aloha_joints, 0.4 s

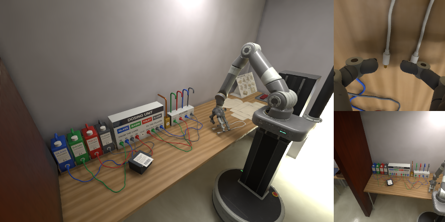R joints 104 45 15 124 -25 18 -159, 85 -404 51, 9 5 -99, 16 99 6, 37, tips 0 -31 158, 30 125 157, 0 29 160, -30 124 157. Torso joints 861. Base. Camera 1124 270 841, -51 -71 -48, -81 59 -1
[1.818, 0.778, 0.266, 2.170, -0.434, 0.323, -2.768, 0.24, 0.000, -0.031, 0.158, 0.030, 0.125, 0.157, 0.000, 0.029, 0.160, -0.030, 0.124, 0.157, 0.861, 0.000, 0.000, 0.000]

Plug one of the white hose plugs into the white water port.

[1.772, 0.871, 0.213, 2.135, -0.419, 0.240, -2.692, 0.15, 0.000, -0.025, 0.158, 0.030, 0.125, 0.157, 0.000, 0.020, 0.160, -0.030, 0.124, 0.157, 0.861, 0.000, 0.000, 0.000]
